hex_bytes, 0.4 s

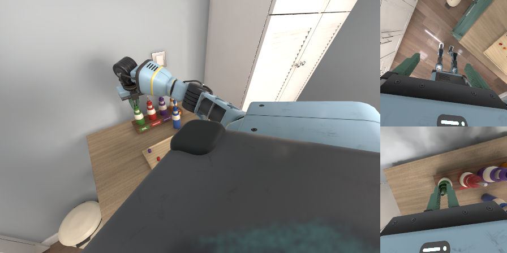R -289 377 592, -17 96 24, 81 0 59, 17. L -319 147 -52, 0 100 0, 50 0 87, 110. Base. Head -60 42. Camera 1421, 0 67 75, 100 0 0

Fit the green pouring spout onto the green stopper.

8167FD7C5800800800FF8800800800800800800000800800800800800
